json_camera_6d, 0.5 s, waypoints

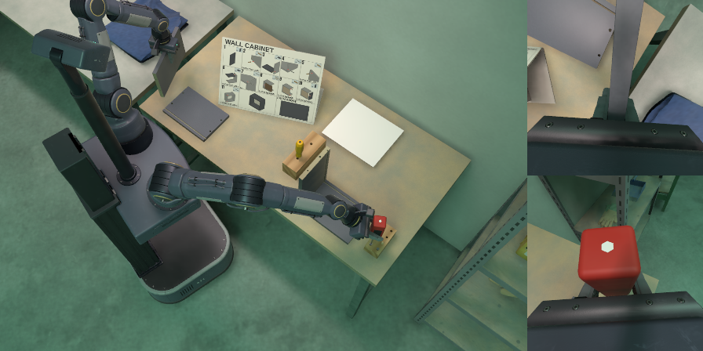R 395 191 1837, 77 40 50, -17 88 -44, 42. L -390 -479 2214, 4 46 89, -95 -25 17, 16. Base. Camera 1924, -4 -45 -89
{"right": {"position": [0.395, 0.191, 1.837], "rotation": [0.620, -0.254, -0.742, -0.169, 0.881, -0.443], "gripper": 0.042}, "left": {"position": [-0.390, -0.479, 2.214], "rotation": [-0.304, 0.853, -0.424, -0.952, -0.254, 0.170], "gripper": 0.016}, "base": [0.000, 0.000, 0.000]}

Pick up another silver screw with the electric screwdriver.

{"right": {"position": [0.394, 0.175, 1.803], "rotation": [0.622, -0.252, -0.742, -0.170, 0.881, -0.442], "gripper": 0.032}, "left": {"position": [-0.390, -0.479, 2.212], "rotation": [-0.304, 0.853, -0.424, -0.952, -0.254, 0.172], "gripper": 0.000}, "base": [0.000, 0.000, 0.000]}
